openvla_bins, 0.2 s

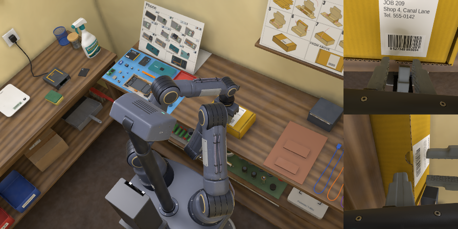R 247 74 1695, 67 -37 64, 13 -79 -60, 0. L 259 21 1680, 8 63 77, 73 49 -48, 34. Base. Camera 1511, -15 -56 -81

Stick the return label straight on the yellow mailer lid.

130 131 104 123 125 131 0 128 99 116 131 130 124 171 128 128 128
